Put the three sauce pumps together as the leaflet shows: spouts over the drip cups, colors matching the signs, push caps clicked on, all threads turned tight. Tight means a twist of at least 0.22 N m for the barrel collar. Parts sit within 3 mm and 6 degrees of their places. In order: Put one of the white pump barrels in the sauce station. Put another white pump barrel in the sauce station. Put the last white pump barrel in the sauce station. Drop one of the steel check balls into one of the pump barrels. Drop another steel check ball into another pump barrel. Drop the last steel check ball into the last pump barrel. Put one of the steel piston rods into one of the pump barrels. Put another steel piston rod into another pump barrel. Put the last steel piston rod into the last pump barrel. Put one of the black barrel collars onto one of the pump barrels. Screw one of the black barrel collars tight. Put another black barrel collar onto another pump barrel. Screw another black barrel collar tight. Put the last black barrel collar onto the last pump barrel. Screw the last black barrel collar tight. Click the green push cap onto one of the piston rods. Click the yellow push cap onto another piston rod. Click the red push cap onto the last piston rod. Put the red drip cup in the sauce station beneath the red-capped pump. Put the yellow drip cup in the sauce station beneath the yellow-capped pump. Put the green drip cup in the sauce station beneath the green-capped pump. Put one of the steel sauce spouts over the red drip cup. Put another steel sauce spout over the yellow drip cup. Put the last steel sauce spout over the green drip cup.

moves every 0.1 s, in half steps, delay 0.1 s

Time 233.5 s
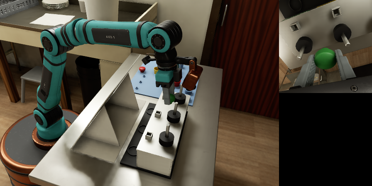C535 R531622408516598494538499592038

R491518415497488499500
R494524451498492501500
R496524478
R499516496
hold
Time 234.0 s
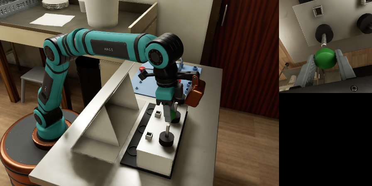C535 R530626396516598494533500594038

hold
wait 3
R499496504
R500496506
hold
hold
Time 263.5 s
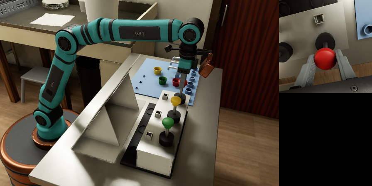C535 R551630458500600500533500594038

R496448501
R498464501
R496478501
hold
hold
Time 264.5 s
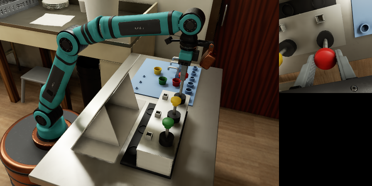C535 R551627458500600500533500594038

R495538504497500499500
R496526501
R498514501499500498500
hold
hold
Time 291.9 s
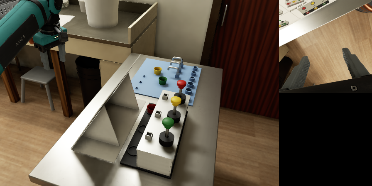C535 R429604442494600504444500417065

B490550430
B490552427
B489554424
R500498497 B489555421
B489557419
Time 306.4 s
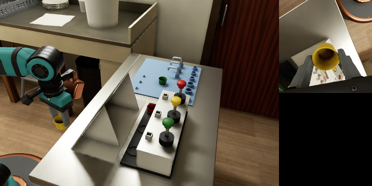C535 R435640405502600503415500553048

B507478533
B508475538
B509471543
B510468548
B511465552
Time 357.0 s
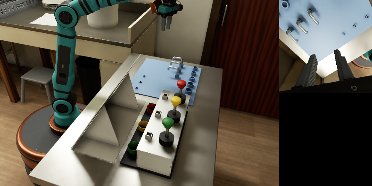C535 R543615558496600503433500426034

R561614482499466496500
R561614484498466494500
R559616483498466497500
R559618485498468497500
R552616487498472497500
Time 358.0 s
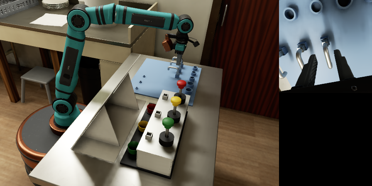C535 R565661552500600500467500406034

hold
R498498501
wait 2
R498512501500498500500
R498528501
R498546501
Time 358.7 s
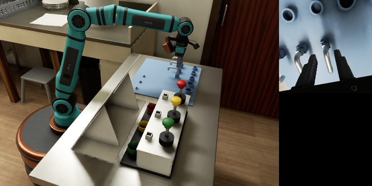C535 R565663552500600500467500405034

R498552501
R496550501
R496540501
R496524501
hold
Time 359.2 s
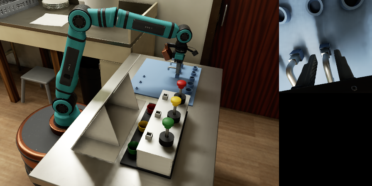C535 R565674552500600500468500405034

hold
R498496501500500500466
hold
hold
R498498501
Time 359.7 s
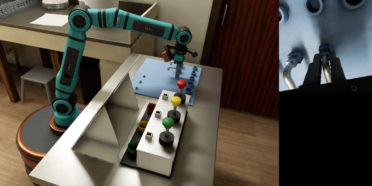C535 R565674552500600500468500405013

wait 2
R498480501
R498460501
R498438501
R497426499499504498500
R494418489499526498500
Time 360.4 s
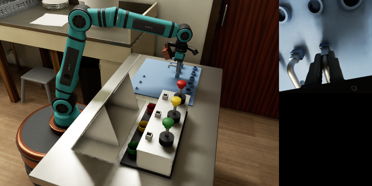C535 R565668552500600500468500405013

R490418476500552500500
R486432463500576500500
R482450455500590500500
R481466453500596500500
R482474452500598500500
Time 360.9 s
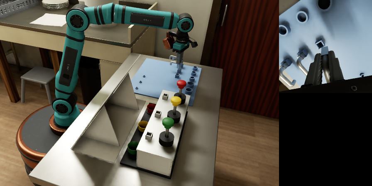C535 R563654545500600500424500434013

R482480453500598500500
R482482453500598500500
R482482452500598500500
R481482451500600500500
R482484453500600500500
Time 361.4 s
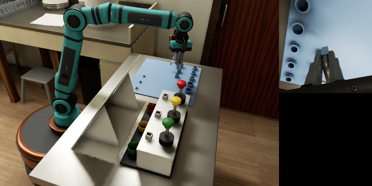C535 R560651535500600500400500494013

R481484452500600500500
R482484452500598498500
R482484451499598498500
R481484452499600498500
R483484454500600500500
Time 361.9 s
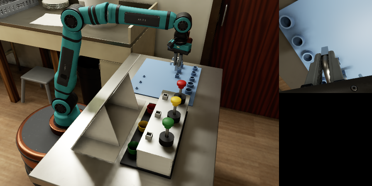C535 R556648525501600501422500563013

R482484454500600500500
R482484452500598500500
R481484452498598499500
R480484451498600499500
R482484453498600500500
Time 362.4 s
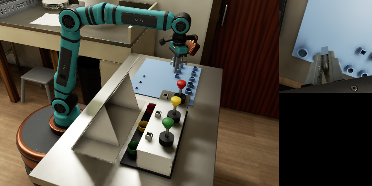C535 R553645514501600500485500599013

R482484454500594500500
R488488469500566500500
hold
hold
hold
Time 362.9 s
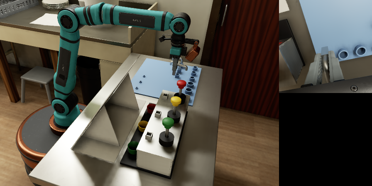C535 R551643507501600500535500594013

R496496501499502498500
hold
hold
R498498501500500500500
R495496491500518500500
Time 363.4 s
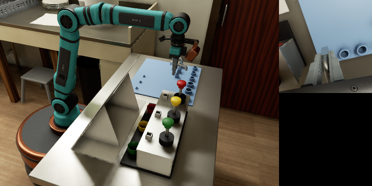C535 R550643507501600500536500593013

R491490476500548500500
R484486461500578500500
R482482455500592500500
R480484453500598500500
R481482452497598500500
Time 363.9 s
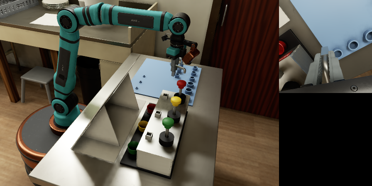C535 R548641501501600500572499569013

R481484454497600500500
R482484452497600501500
R481484451500600500500
R481482452500598500500
R481482452500598500500
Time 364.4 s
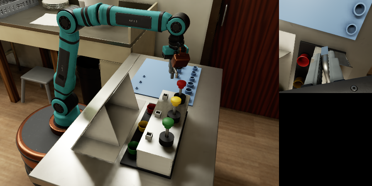C535 R545638490500600499600500502013

R480482453498598500500
R481484453498600500500
R481482452498600501500
R482482453499600503500
R481484452501598502500
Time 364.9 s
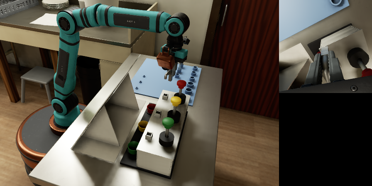C535 R541635480499600498576500435013

R482486453500598500500
R480486453500600500500
R480492453499600502500
R481498453499600502500
R482512456500590502500
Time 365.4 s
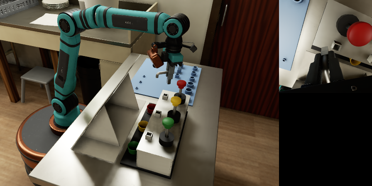C535 R538633469498600500512500401013

R484528465500576500500
R488536477500554500500
R493534487
R495522495
R498510501
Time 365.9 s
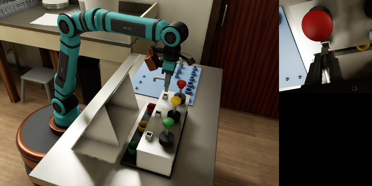C535 R536640463497600501468500405013

hold
hold
hold
R495502504
R495510504499502498500
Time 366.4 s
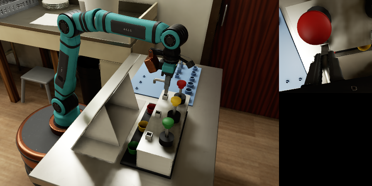C535 R536641463497600501468500405013

R495516504
R497520503
R496522501
R496524501
R496524501
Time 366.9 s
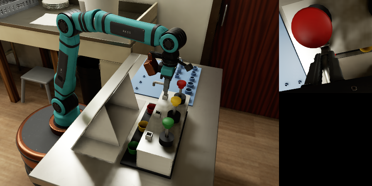C535 R535646463498600501467500406013

R498520501
hold
hold
R497500503
hold
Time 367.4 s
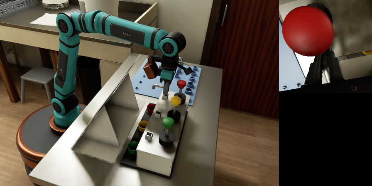C535 R535649463498600501467500406013

hold
R498498501500500500521
hold
hold
R496498501
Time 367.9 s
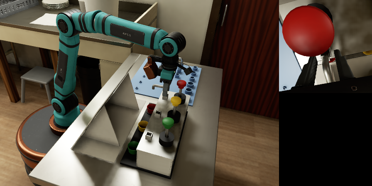C535 R535649463498600501467500406034

R497494503
R497480503
R499460503500496500500
R501432508500484500500
R504410518500464500500
R510402537499436498500
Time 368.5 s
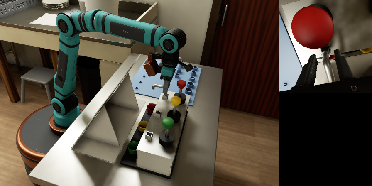C535 R536642464498600501472500404034

R518404553499410496500
R524418563501394496500
R531430570502388496500
R534444570503386496500
R536450571501384496500
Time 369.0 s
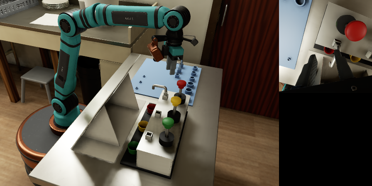C535 R542623477500600500547500412034

R533454570503384495500
R533456571504386495500
R531460569506386497500
R531464570506386498500
R530470570506386499500
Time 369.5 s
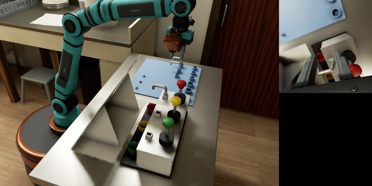C535 R548615490501600503595500469034

R529474571506386499500
R526478570506386500500
R525484571506384501500
R524494569504384501500
R522500570502386501500
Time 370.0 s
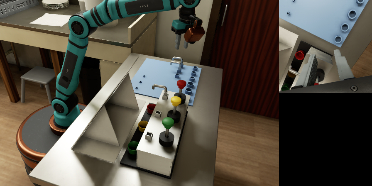C535 R555611505496600506586500551034

R519504570502386501500
R518508569501386501500
R520514569503386500500
R519520568502386499500
R517526568501386498500
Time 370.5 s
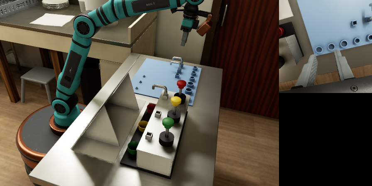C535 R560614521492600501510500599034

R515530569500384498500
R516534567500384498500
R515538567503386497500
R514542567503386497500
R513546568504386498500
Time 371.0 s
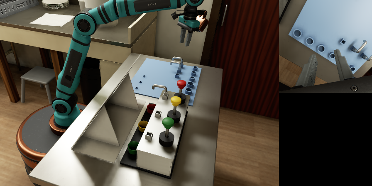C535 R564621533494600496439500579034

R513550569503386497500
R513554566503386498500
R510554567504386498500
R511556566504384501500
R510558567504384501500
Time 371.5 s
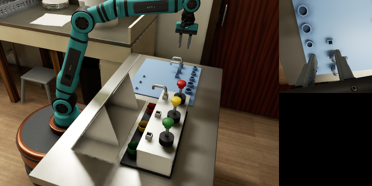C535 R567632547500600495400500506034

R510562566506386502500
R509566567506386501500
R509572566504386501500
R506582564503388502500
R508588559503398503500
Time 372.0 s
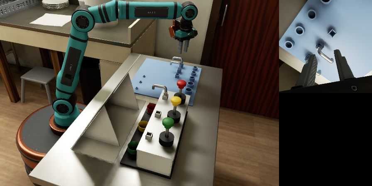C535 R570649563501600499436500423034

R505582543501424502500
R502564527501452502500
R497536512
R498514505502492499500
hold
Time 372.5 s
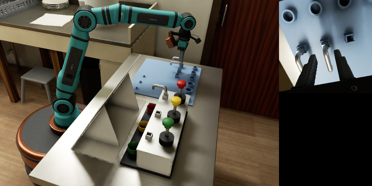C535 R571662568500600500467500406034

hold
hold
R498514501
R498530501
R497546499
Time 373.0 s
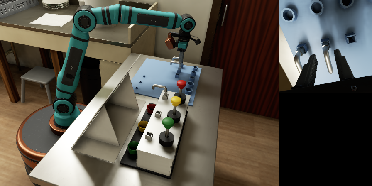C535 R571664569500600500467500406034

R497552499
R497550499
R498540501
R498524501
R496510501
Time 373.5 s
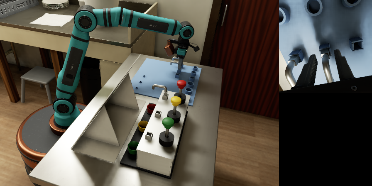C535 R571674568500600500467500406034

hold
R498498501500500500466
hold
hold
hold
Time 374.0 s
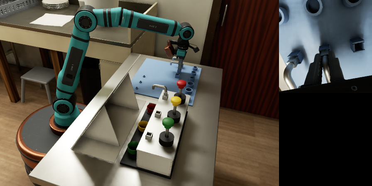C535 R571674568500600500467500406013

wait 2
R498480501
R498460501
R498438501
R497424497499504498500
R490416482500526500500
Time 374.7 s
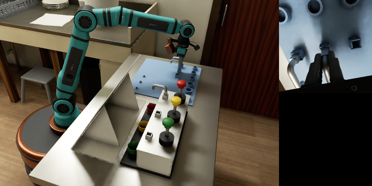C535 R571668568500600500467500406013

R482414462500552500500
R475428441500580500500
R471446429500596500500
R469464425500606500500
R469472421501610501500
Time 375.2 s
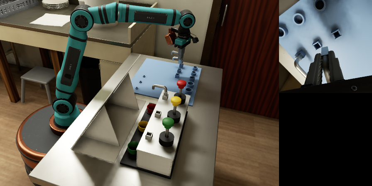C535 R566653557500600501422501437013

R467474420500610500500
R467476420500610500500
R465478419500610500500
R466478420500610500500
R466478421500610500500
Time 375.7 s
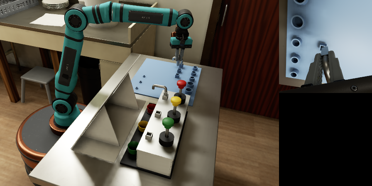C535 R560649541500600501400500506013

R466476420500612500500
R467476420500612500500
R466474421500610500500
R466474421500610500500
R465472421499610499500
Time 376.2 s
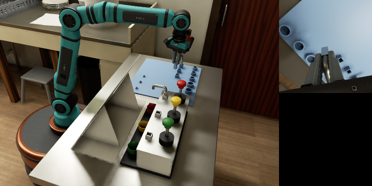C535 R554644524501600501436500577013

R465472420498610499500
R465470419498610499500
R467470420500610500500
R465470421500612500500
R464468420498612500500
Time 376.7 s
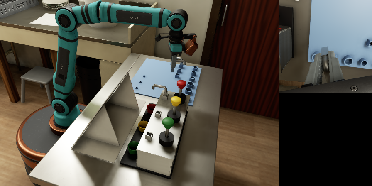C535 R547639506502600500513499599013

R466466419498610500500
R466466421497610499500
R467466419498610501500
R468464419497610500500
R469464419498610499500
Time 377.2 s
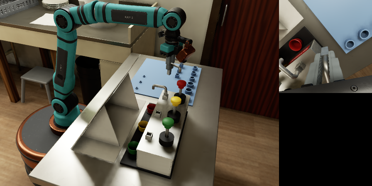C535 R540632487501600498586500551013

R467466418498610499500
R468466417500610500500
R471470416500610502500
R472476415500612502500
R474486414498612502500
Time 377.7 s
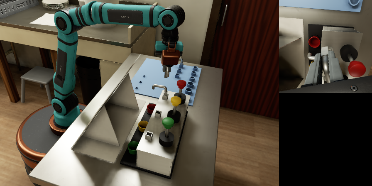C535 R534626471500600498598500480013

R473496414498610501500
R474504415498610501500
R476510414498610501500
R477516413500610500500
R477520413500610500500
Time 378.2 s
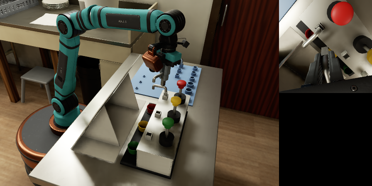C535 R529626452498600498552500415013

R478528415500610500500
R480536418500608500500
R482548431500590502500
R487556450500568502500
R491548471498540500500
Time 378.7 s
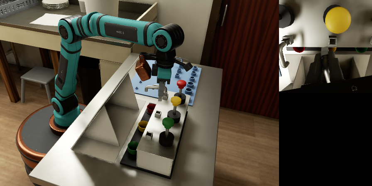C535 R526635435497600501479500402013

R495532489
R495516497
R496506501500500500500
hold
hold
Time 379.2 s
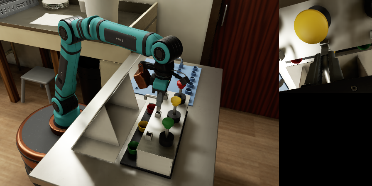C535 R525641432497600501468500405013

hold
hold
R500498500
R500502500
R500510500
R498516501
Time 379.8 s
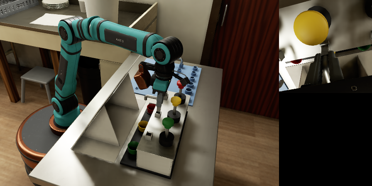C535 R525642432497600501468500405013

R498522501
R498524501
R499522503
R500524500
hold
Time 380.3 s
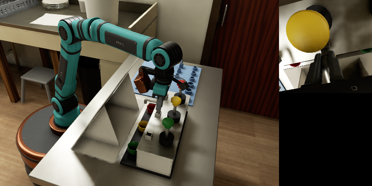C535 R525647432496600501468500405013

hold
hold
hold
R500498500499500498521
hold
hold
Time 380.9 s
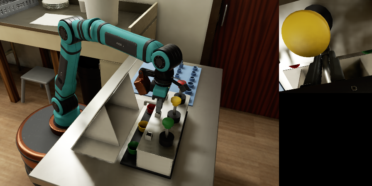C535 R525648432496600501468500405034

hold
R497486503
R497470503
R501444508500492500500
R505416520500476500500
